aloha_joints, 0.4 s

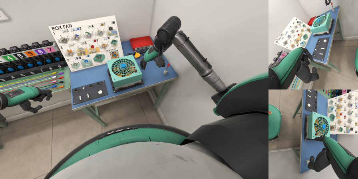R joints 22 38 -22 121 38 -104 -23, 404 -231 1013, -5 -50 -86, 56 70 -44, 87, tips 17 28 107, 25 120 118, 6 139 114, -9 40 66, -21 39 60. L joints -27 53 21 121 74 -64 -30, 357 329 973, 1 0 -100, -76 65 -1, 16, tips 17 -25 106, 17 -69 108, 7 -44 74, -10 -40 66, -21 -39 59. Torso joints 380. Base. Head -15 59. Camera 73 -18 1421, 49 -13 -86, -26 -97 0
[-0.472, 0.929, 0.370, 2.119, 1.298, -1.109, -0.526, 0.16, 0.017, -0.025, 0.106, 0.017, -0.069, 0.108, 0.007, -0.044, 0.074, -0.010, -0.040, 0.066, -0.021, -0.039, 0.059, 0.390, 0.655, -0.392, 2.105, 0.671, -1.819, -0.406, 0.91, 0.017, 0.028, 0.107, 0.025, 0.120, 0.118, 0.006, 0.139, 0.114, -0.009, 0.040, 0.066, -0.021, 0.039, 0.060, 0.380, 0.000, 0.000, 0.000, -0.262, 1.025]

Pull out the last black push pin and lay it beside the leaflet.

[-0.475, 0.928, 0.374, 2.123, 1.298, -1.110, -0.525, 0.16, 0.017, -0.026, 0.106, 0.017, -0.068, 0.108, 0.007, -0.044, 0.073, -0.010, -0.040, 0.066, -0.021, -0.039, 0.059, 0.387, 0.656, -0.390, 2.109, 0.672, -1.819, -0.406, 0.92, 0.017, 0.028, 0.107, 0.022, 0.122, 0.117, 0.004, 0.140, 0.114, -0.009, 0.040, 0.066, -0.021, 0.039, 0.060, 0.380, 0.072, 0.006, 0.001, -0.262, 1.025]
